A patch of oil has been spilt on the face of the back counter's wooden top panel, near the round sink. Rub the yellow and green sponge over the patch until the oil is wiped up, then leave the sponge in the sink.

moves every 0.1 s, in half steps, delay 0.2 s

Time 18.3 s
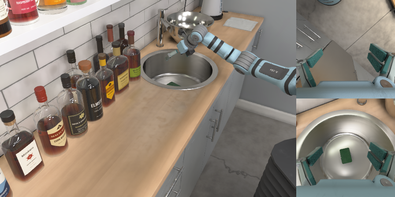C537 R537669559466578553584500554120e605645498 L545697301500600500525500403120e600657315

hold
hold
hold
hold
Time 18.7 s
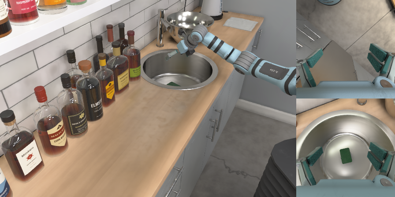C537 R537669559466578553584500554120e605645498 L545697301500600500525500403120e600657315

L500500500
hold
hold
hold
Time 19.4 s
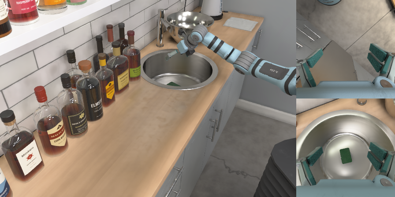C537 R537669559466578553584500554120e605645498 L545697301500600500525500403120e600657315

done
